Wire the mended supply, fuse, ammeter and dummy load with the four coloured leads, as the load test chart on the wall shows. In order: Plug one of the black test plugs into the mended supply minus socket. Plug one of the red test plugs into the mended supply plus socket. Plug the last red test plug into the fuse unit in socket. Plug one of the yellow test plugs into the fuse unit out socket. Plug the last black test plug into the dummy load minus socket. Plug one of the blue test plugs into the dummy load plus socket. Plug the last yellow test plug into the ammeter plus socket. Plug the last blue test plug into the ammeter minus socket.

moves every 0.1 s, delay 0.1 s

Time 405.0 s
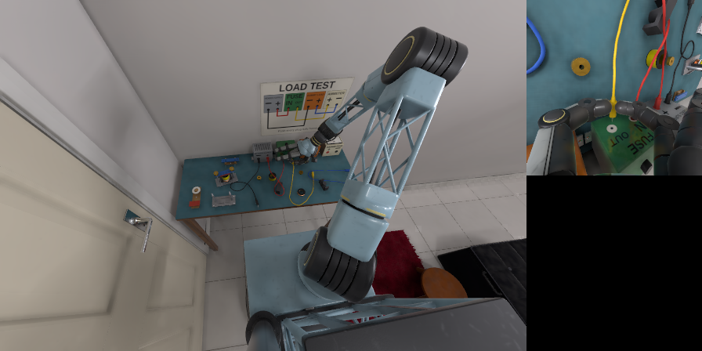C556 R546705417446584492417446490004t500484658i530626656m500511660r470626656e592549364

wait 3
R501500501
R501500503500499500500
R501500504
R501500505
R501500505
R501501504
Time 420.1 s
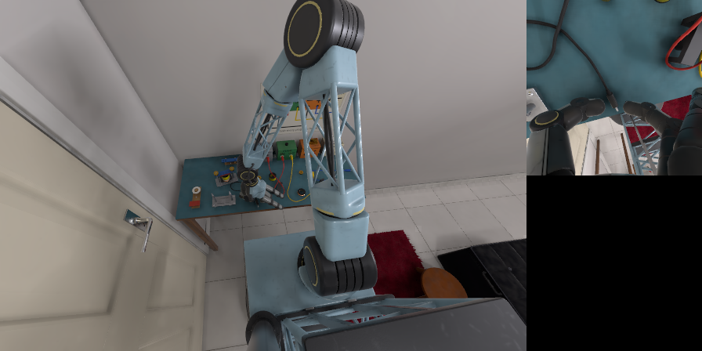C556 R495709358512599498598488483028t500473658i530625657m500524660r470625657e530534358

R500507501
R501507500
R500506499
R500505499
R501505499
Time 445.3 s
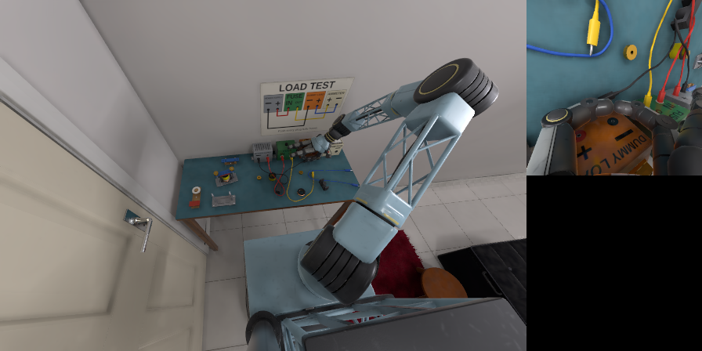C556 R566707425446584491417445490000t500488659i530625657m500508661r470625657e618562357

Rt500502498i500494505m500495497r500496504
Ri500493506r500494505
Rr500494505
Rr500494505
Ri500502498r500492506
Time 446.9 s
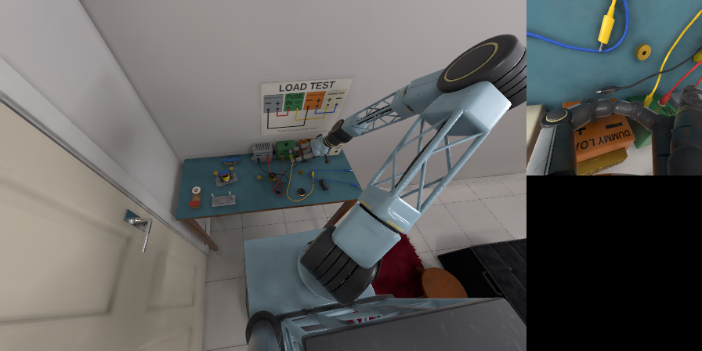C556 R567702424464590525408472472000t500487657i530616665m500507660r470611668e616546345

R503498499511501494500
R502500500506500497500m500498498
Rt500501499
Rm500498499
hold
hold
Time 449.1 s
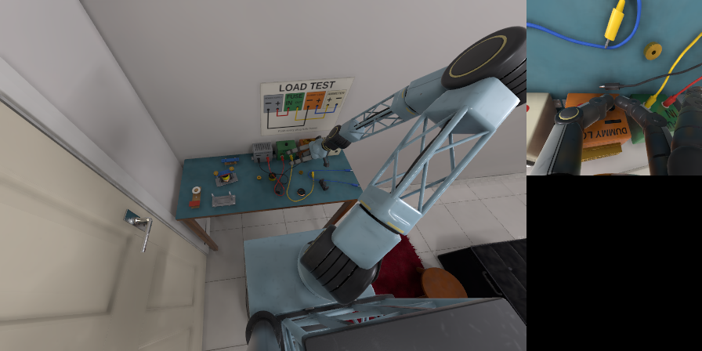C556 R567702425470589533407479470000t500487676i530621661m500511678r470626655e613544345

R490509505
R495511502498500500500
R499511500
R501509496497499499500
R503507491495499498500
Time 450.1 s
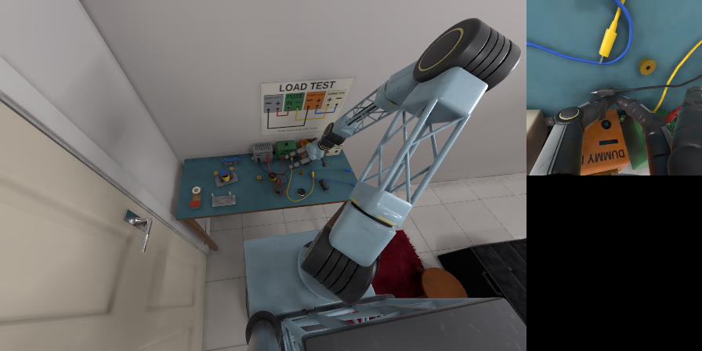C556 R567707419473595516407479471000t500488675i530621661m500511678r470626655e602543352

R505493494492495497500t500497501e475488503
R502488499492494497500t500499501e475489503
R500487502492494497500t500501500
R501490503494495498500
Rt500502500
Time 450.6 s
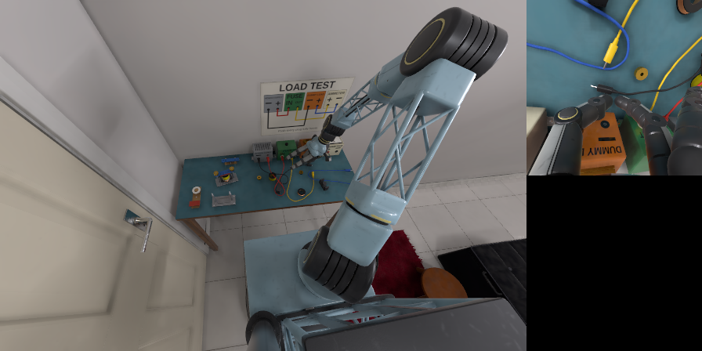C556 R568702418477597501409479465002t500486676i530621661m500511678r470626655e593539354

R501499500
Rt500501500
hold
hold
hold
R502502499503495500500t500472497i500504496m500532495r500499502
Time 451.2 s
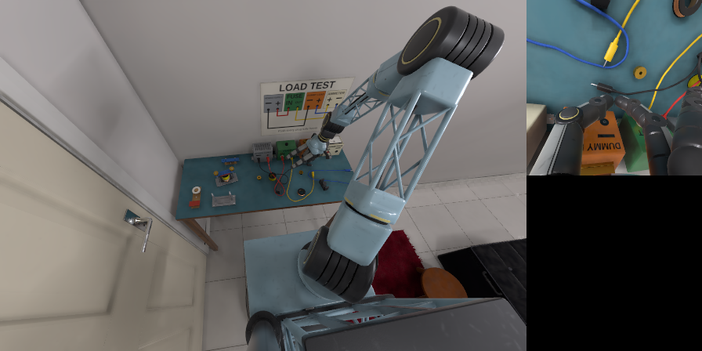C556 R568702418477597500409479464000t500487676i530621661m500511678r470626655e592539354

R503503498505489500500t500471489m500529489
R504504497507485501500t500480484m500519485
R505505497509482501500t500494484m500502486
R505505497510481501500t500503490m500494492
R505506497509481501500m500491497
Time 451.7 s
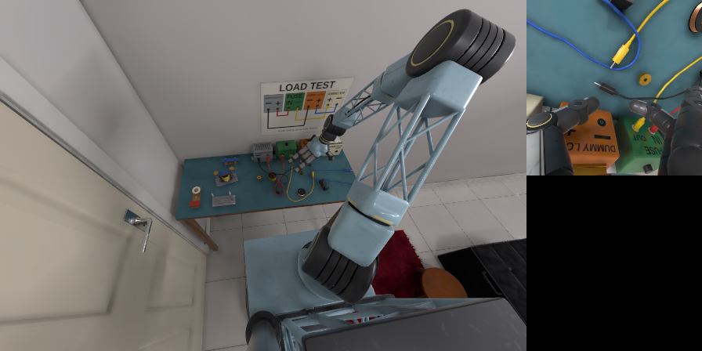C556 R569703418476597506420484443046t500464661i530620661m500533662r470625657e600541351

R505506497509482501500t500503499m500497499
R505505497509482502500t500503501m500496500
R505504497508485502500t500494505i500505496m500497499
R504504497506488501500t500503500i500502498m500488496r500497503
Rt500502500i500504496m500499500r500500499
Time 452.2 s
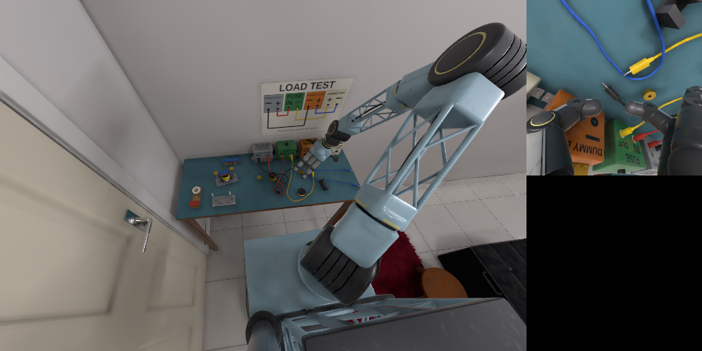C556 R571705417472595511441492420035t500467659i530621661m500525660r470625657e612545347

Rt500509497i500502498m500495498r500498501
Rt500503500i500505496m500505502r500502498
hold
hold
Ri500504496
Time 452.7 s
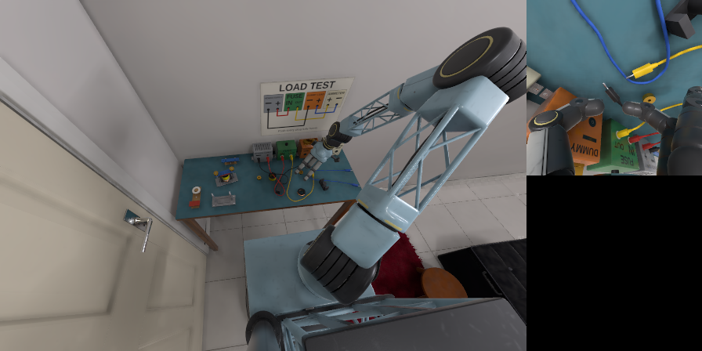C556 R571706416471595512444493418029t500472658i530622660m500525660r470625657e613545347

Ri500503497
hold
Ri500504496
R501502500
R501504500
R501506499
R501507499500499501500
R501507499
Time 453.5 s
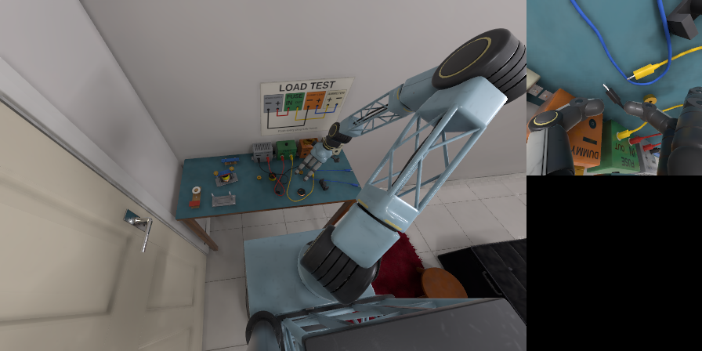C556 R571707416471595512444493418030t500472658i530622659m500525660r470625657e614547347

R501507500
R501507500
R500507499
R501507499
R501506499
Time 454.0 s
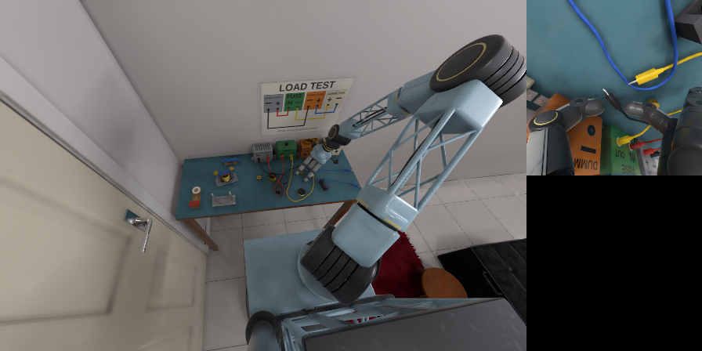C556 R571710416471595512444493417030t500472658i530622659m500525660r470625657e615549349

R501505500
R500505500
R500504500
R501504500
R501501499
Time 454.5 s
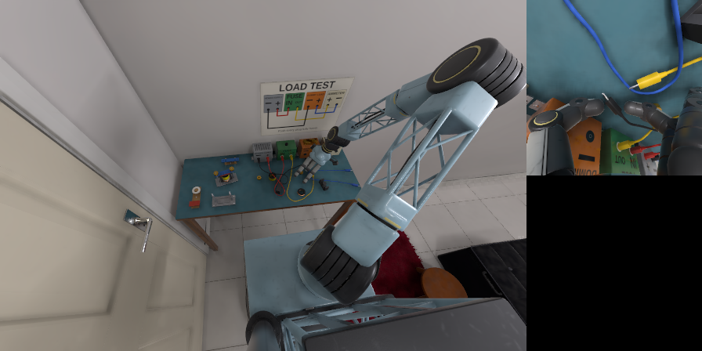C556 R571712417471595512444493417030t500472658i530622659m500525660r470625657e615551350

hold
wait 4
Rt500502500i500503498m500498500
R501502500t500505500m500495500
hold
R501502499t500504500m500495500
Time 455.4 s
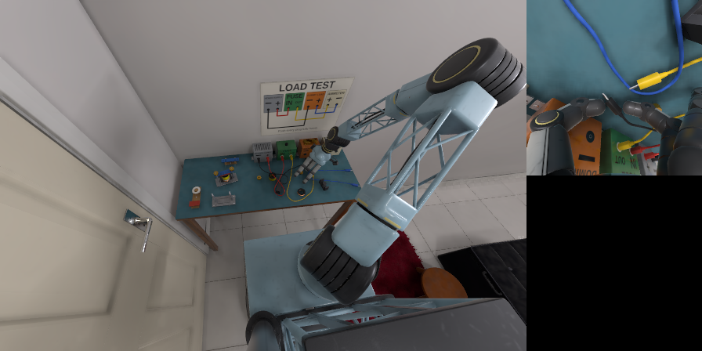C556 R571712417471595512444493417023t500475658i530624657m500522660r470625657e615551350

Rt500503500m500495500
R501502499m500495500
Rt500503500m500495500
Rt500504500m500495500
Rt500500501m500499500
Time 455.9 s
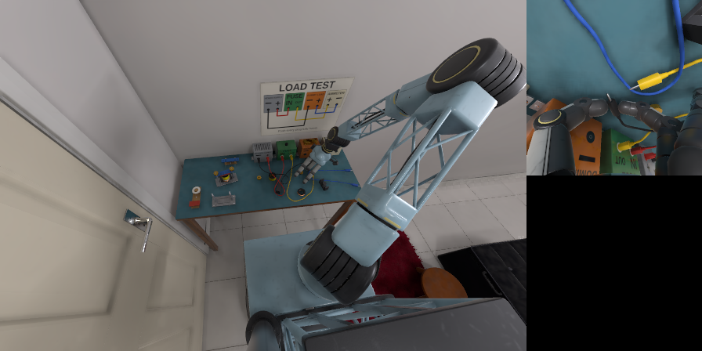C556 R571712417471595512444493417013t500479658i530625657m500515660r470625657e615551350

Rt500504498i500497503m500492496r500497503
Rt500509495i500493506m500484490r500493506
Rt500514491i500493506m500478485r500493506
Rt500510494i500492506m500485491r500492506
Rt500511495i500492506m500485492r500492506
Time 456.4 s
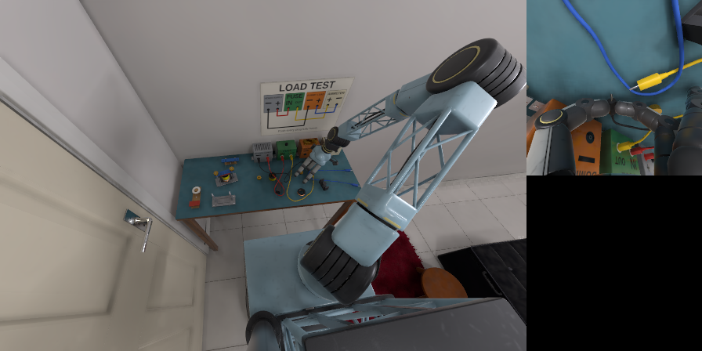C556 R571712416471595512444493417006t500481656i530619662m500511658r470617663e615551350

Ri500492506r500492506
Rt500512494i500492506m500483490r500492505
Rt500513493i500492506m500480488r500492505
Ri500512490r500514490
Ri500513489r500514490
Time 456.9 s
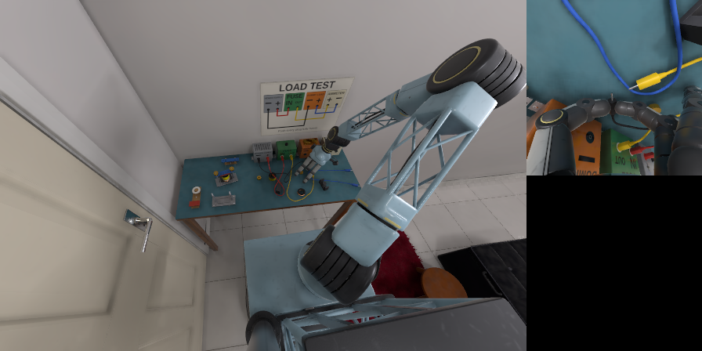C556 R571712416470595511444492417006t500482657i530617663m500511659r470611668e615551350

Ri500513489r500512490
Ri500505495r500505495
Ri500499501r500505495
Rr500505495
Ri500497503
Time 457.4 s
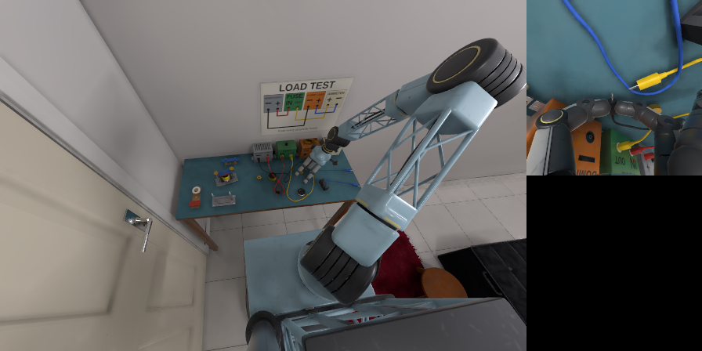C556 R571712416471595512444493417006t500482657i530628654m500511658r470619662e615551350

hold
hold
hold
R501495496500499500500
R500487492499497499500
R500481484498493498500
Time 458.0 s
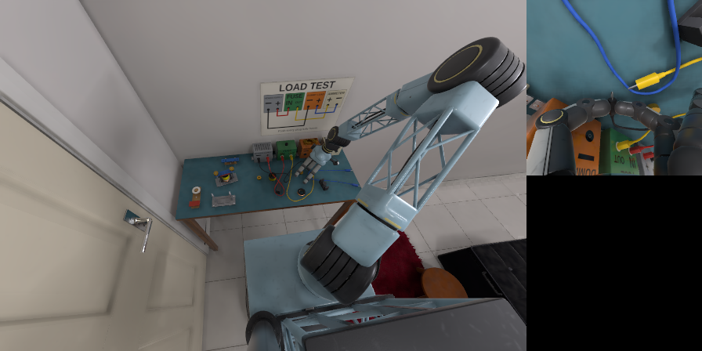C556 R571710415471595511446493416005t500482657i530626656m500510658r470618663e614548348

R499481477497490497500
R500488471497488497500
R499495466498486497500e501488486
R496501465498485497500e500491490
R492503466498484496500e492490495
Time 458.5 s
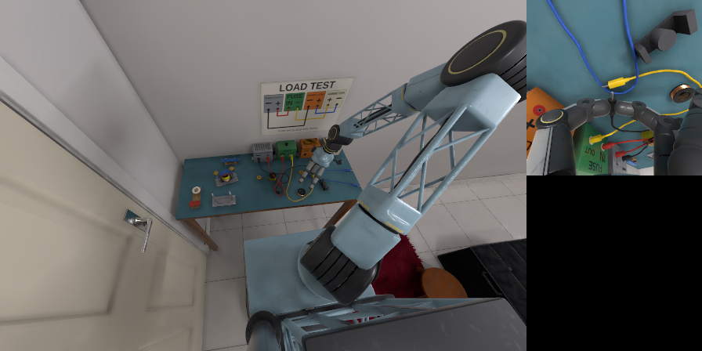C556 R570705401475597502464492407005t500482657i530626656m500510658r470618663e612541342

R488506468498484495500
R485508471498484495500e483492505
R487509477499487496500e489497506
R493510485499491497500e491499506
R497510491500496498500e491500507
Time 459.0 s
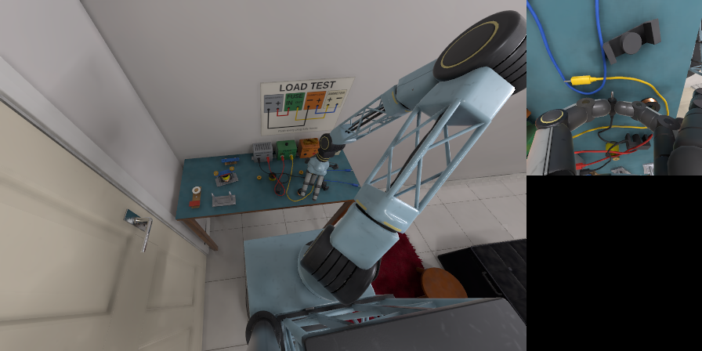C556 R564708388483598495487492401005t500482657i530626656m500510658r470618663e606539345

R498510496500498498500e491500507
R499510499
R501510499501500499500
hold
R501502499
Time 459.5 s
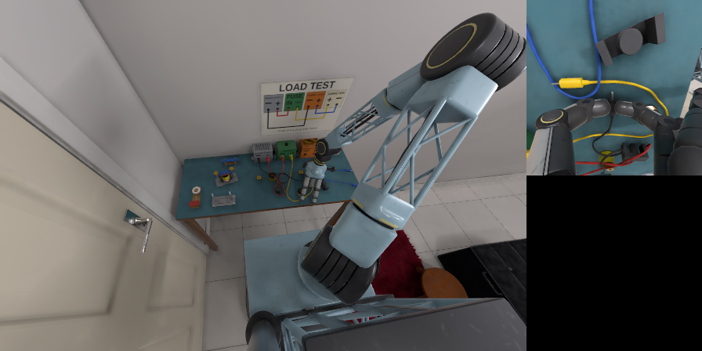C556 R564712387485599495488493401005t500482657i530626656m500510658r470618663e603540349

hold
hold
hold
Rt500507497m500490495r500503498
Rt500501500m500499500r500501500
Rt500499500m500501500
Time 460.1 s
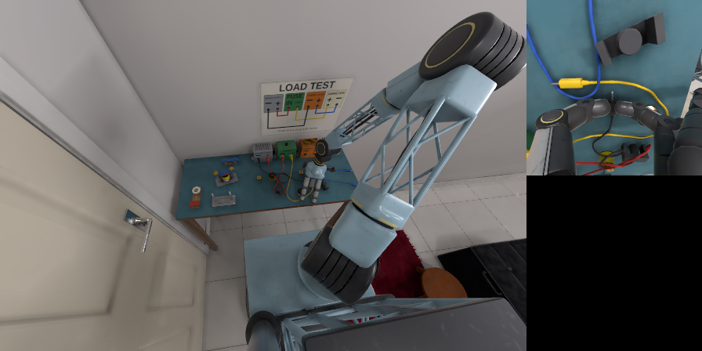C556 R564712387485599495488494401005t500482657i530626656m500511659r470620662e603540349

Rr500499501
Rt500499500m500501500
Rt500498500m500501500
Rt500494500m500505500
Rt500492501m500511501r500503497
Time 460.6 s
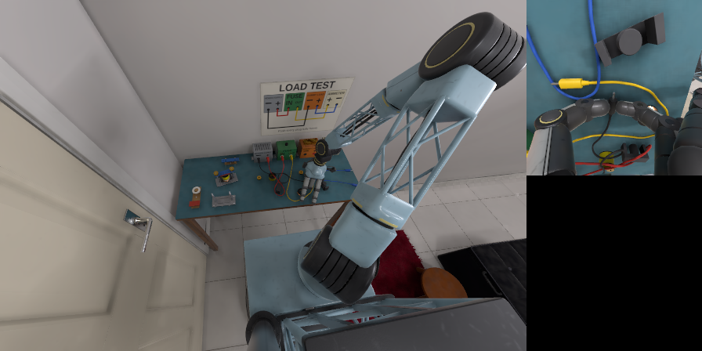C556 R564712387485599495488494401011t500479657i530626656m500513659r470618663e603541349

Rt500494500i500499501m500509501r500505496
Rt500498500m500505501r500505495
Rr500505496
Rt500502500r500505496
hold
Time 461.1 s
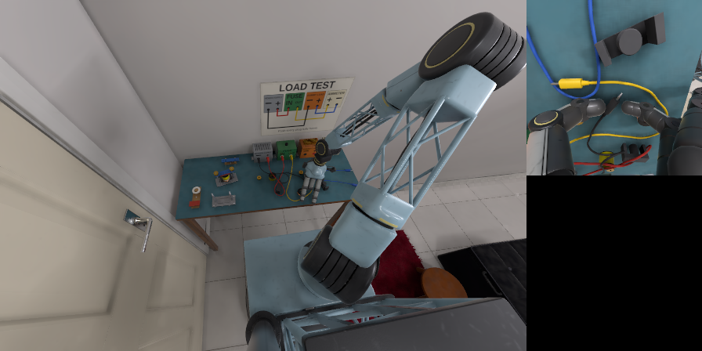C556 R564712387485599495488494401024t500475657i530625657m500522660r470621660e603541349

hold
hold
Rr500501499
R501498500
R501492500
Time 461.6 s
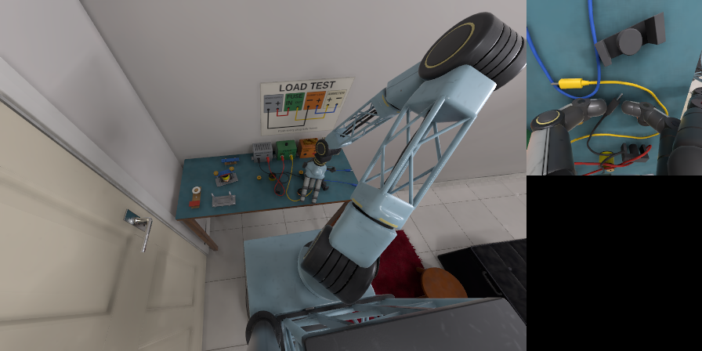C556 R564712387485599495488493401022t500476657i530625657m500522660r470624657e603540349

R499485500499502498500
R497481500497505495500
R495481500495509492500
R494484501494511491500
R495489501494509492500
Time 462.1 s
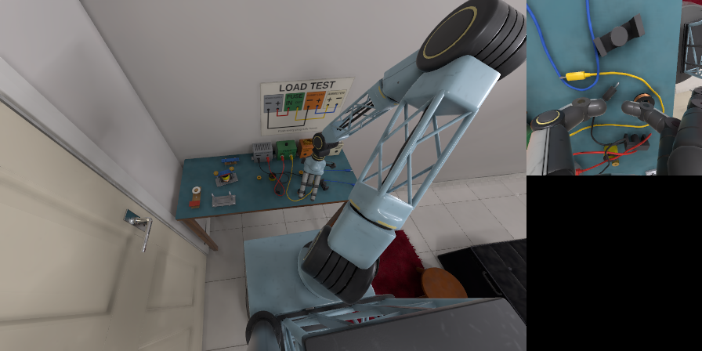C556 R562703387493599491477490403022t500476657i530625657m500522660r470625657e593533347

hold
hold
R502501499500500500500
hold
hold
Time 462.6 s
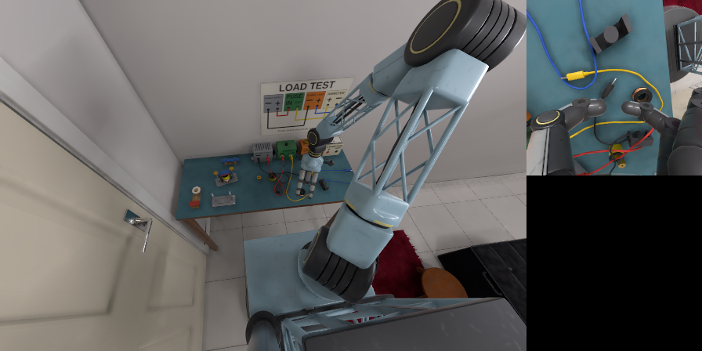C556 R562702387497599488472488405022t500476657i530625657m500522660r470625657e589532348

R501501499
hold
hold
R502498500500507500500
R503494502500514500500
R504488503500524500500
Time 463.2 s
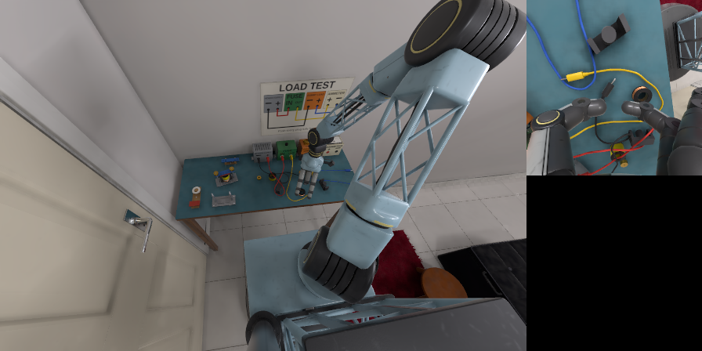C556 R562701388496599488464488408022t500476657i530625657m500522660r470625657e589531347

R505485504500531500500
R505484503500536501500
R504486502500538501500
R503489501500538501500
R502492500500537500500
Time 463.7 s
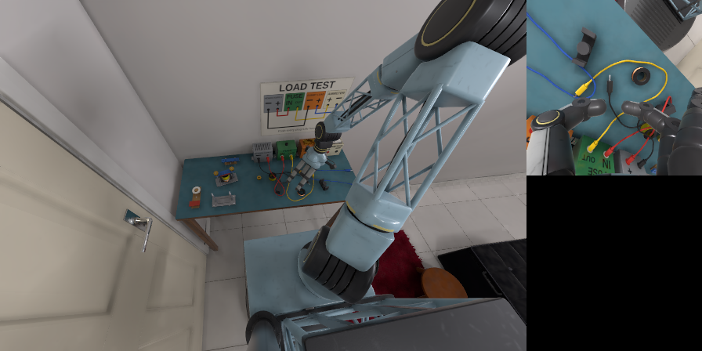C556 R563693389490599493417488445022t500476657i530625657m500522660r470625657e586524340

R503494499500537500500
R503494498500537500500
R502495497500537500500
R502495498500537500500
R502496499500537500500
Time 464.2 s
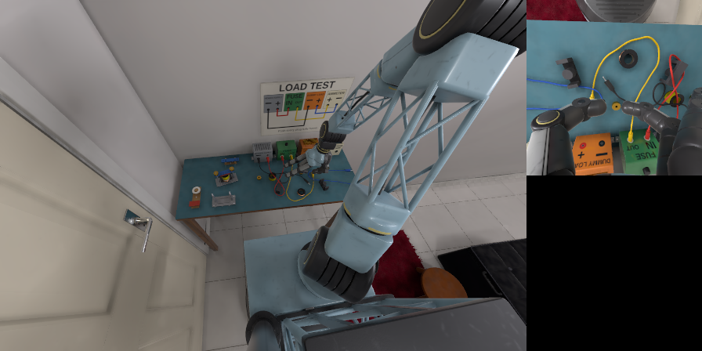C556 R564690389488599501401488507022t500476657i530625657m500522660r470625657e579519336

R502497498500538501500
R502498499500537500500
R502499499500537500500
R501500499500537500500
R502501499500537500500
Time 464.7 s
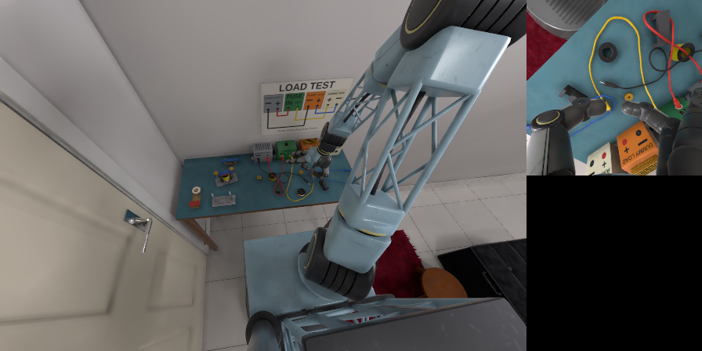C556 R565689389491599508427488567022t500476657i530625657m500522660r470625657e570516334

R502501499500537500500
R502502500500537500500
R501503500500537500500
R501505500500537500500
R500508500500537499500
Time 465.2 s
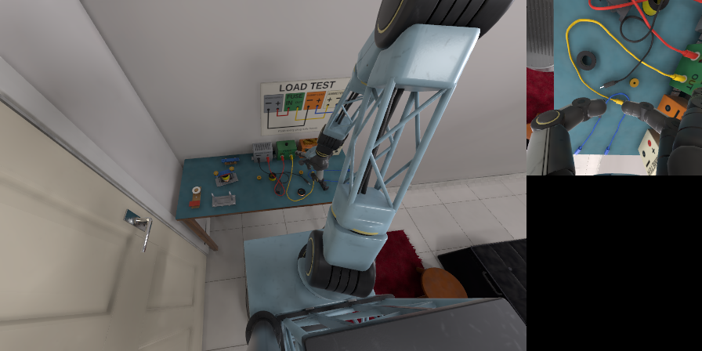C556 R565689389497599512484488598022t500476657i530625657m500522660r470625657e558516336

R500510501500538499500
R500512501500538499500
R500513501500537500500e462509512
R500515500500533500500e464511514
R499517500500530500500e469513515
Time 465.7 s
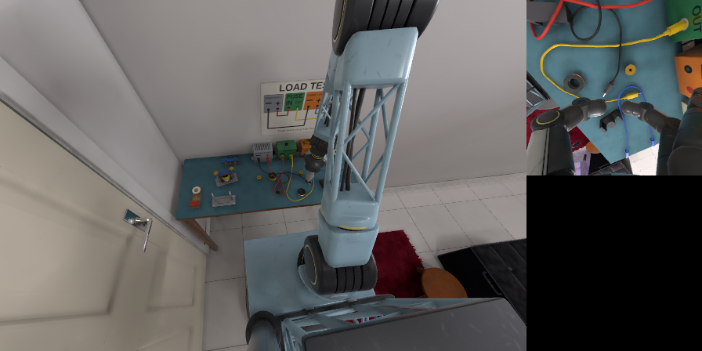C556 R565695390505599511546488588022t500476657i530625657m500522660r470625657e542520343

R499520500500527499500e475514517
R499522500500525499500e479516518
R500520500500520500500e483514515
R500516500500515500500e487511510
R501509499500508500500
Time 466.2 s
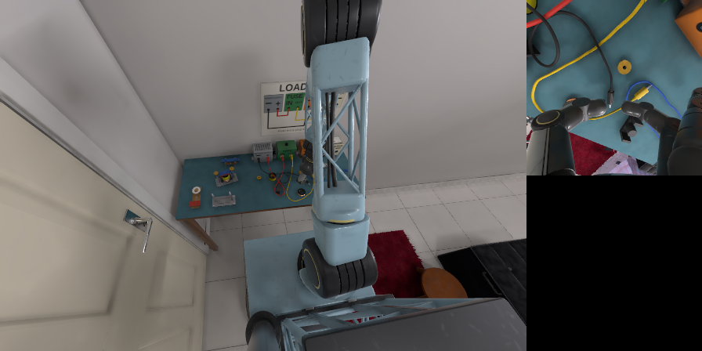C556 R564704390509599507577488563022t500476657i530625657m500522660r470625657e533528352

hold
hold
hold
hold
R500502500
R500504500
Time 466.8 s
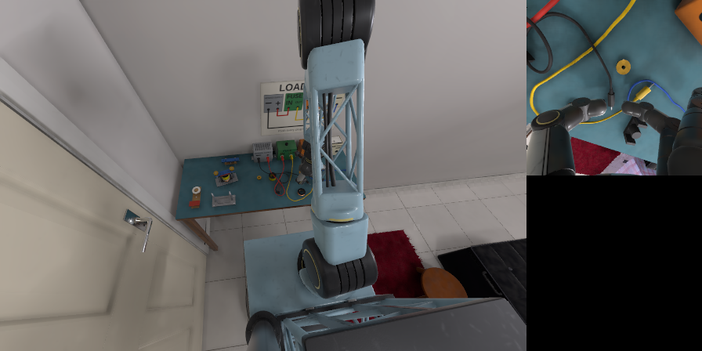C556 R564705390510599507578488561022t500476657i530625657m500522660r470625657e533529353

R500506500500501500500
R500507500
R499507499
R499507499501501500500
R500507499
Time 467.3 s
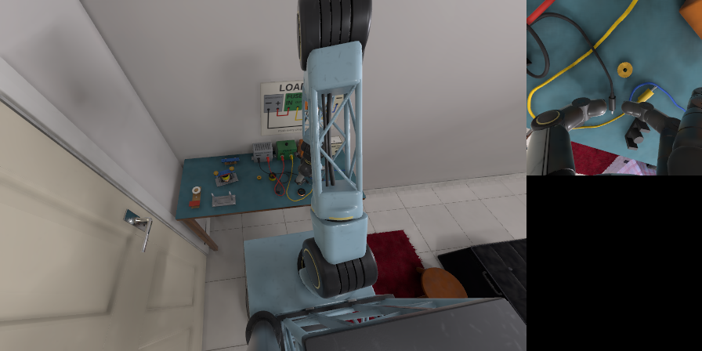C556 R563708390510599507579488560022t500476657i530625657m500522660r470625657e534531355

R501507500
R500507500
R501506500
R502506499
R501506499
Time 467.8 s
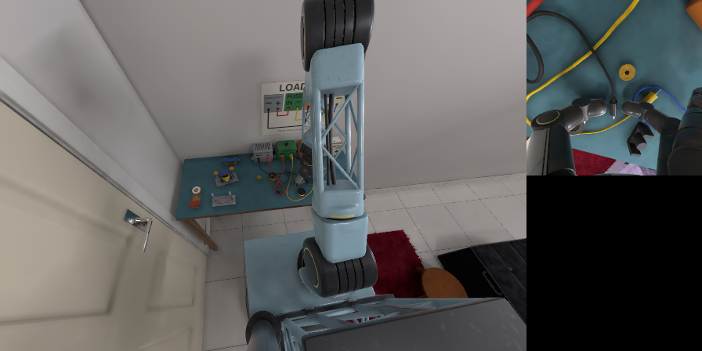C556 R563711391510599508579487559022t500476657i530625657m500522660r470625657e536532358

R501506499
R501505499
R501505499
R501501499t500500501
hold
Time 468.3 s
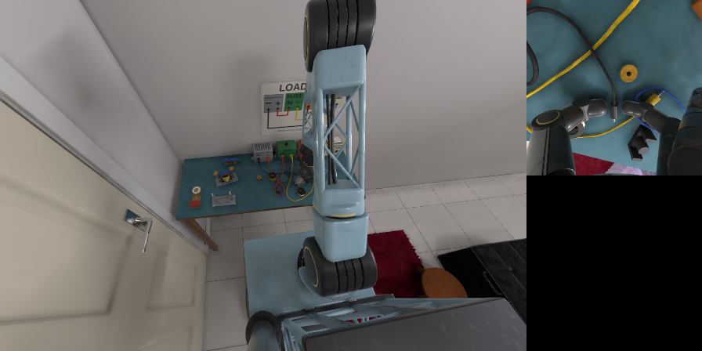C556 R563712391510599508579488559022t500477657i530625657m500522660r470625657e537533359

hold
Rt500500501
hold
hold
Rt500501501m500498500
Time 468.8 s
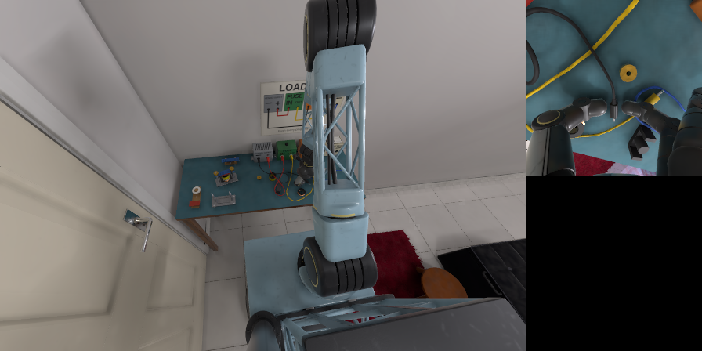C556 R563712391510599508579488559021t500477658i530625657m500521660r470625657e537533359

Rt500504500m500495500
Rt500504500
Rt500504500m500495500
Rt500503500m500495500
Rt500503500m500495500
Rt500503500m500495500
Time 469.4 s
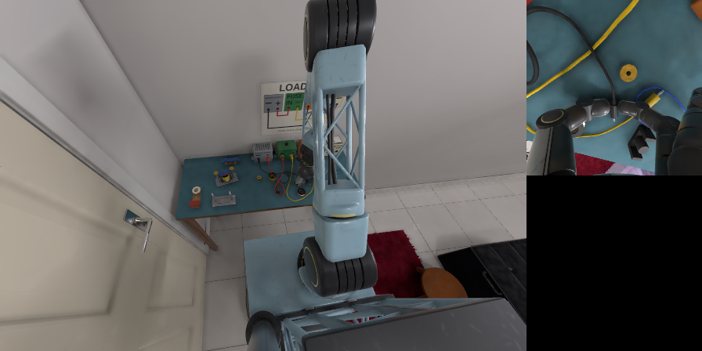C556 R563712391510599508579487559010t500481658i530625657m500514660r470625657e537533359

Rt500502498i500499501m500495497r500499501
Rt500507495i500496503m500486491r500495505
Rt500513492i500492506m500478485r500493506
Rt500513492i500493506m500479486r500492507
R501502499t500514492i500492506m500478486r500491507
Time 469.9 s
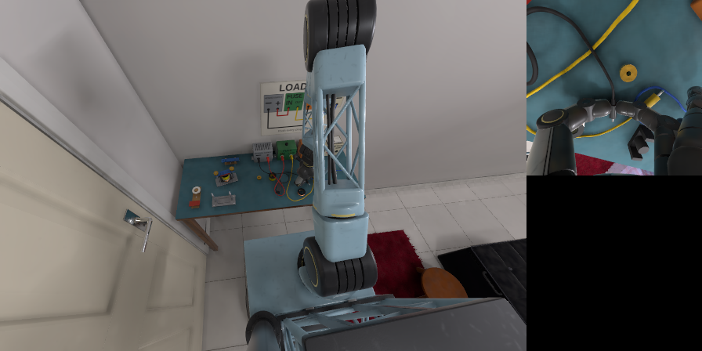C556 R563712391510599508579487559005t500483656i530618662m500511659r470617664e537533359

R501503499t500514493i500492506r500493505
Ri500492506r500494504
Ri500492505m500477486r500496503
Rt500514493i500493504r500495503
hold
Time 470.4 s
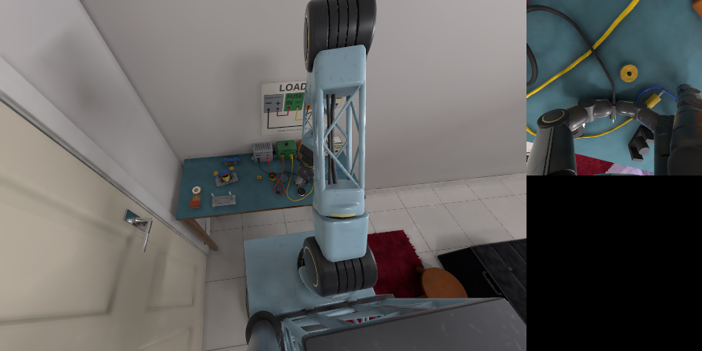C556 R563712390510599508579487559004t500484656i530605671m500512659r470608670e538534359

Ri500495503m500476485r500498501
Ri500494503r500498501
Rr500497502
hold
Ri500501499r500501499
Ri500514491r500510494
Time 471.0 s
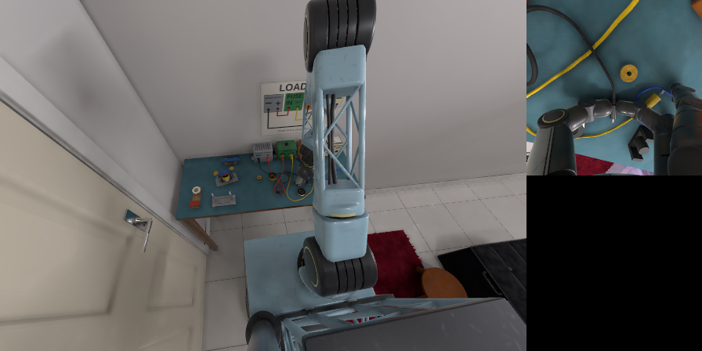C556 R563712391510599508579487559004t500484656i530600674m500512659r470603673e538533359

Ri500514491r500512492
Ri500514491r500513491
Ri500512491r500510492
Ri500509493r500508493
Ri500507495r500505495
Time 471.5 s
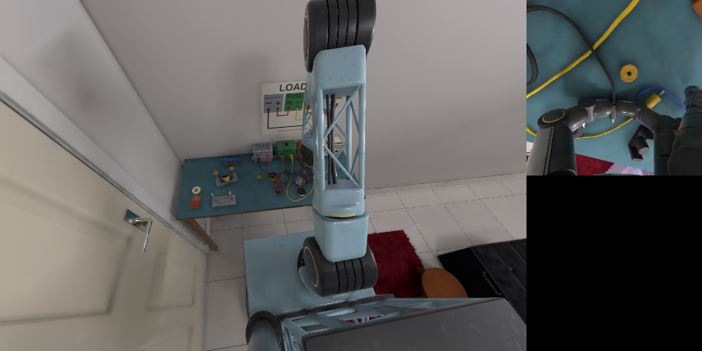C556 R563712391510599508579487559004t500484656i530620661m500512659r470618663e538534359

hold
hold
hold
R501493500500497500500
R502483500500493500500
R502472499500487500500
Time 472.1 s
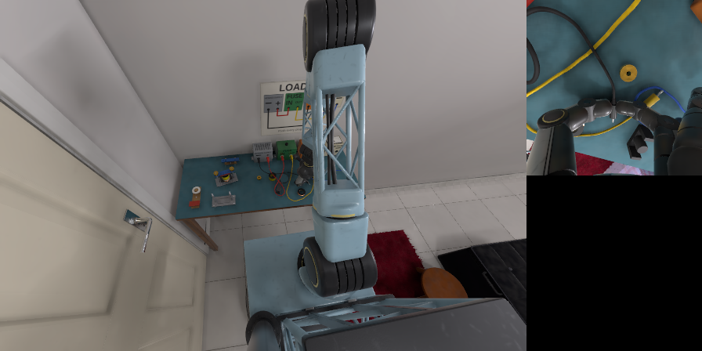C556 R563709391510599508577487563004t500484657i530624658m500512660r470618663e536531356

R502467499501483499500
R503467502502478498500
R503472503502474496500
R505477505503471494500
R505481506504468493500
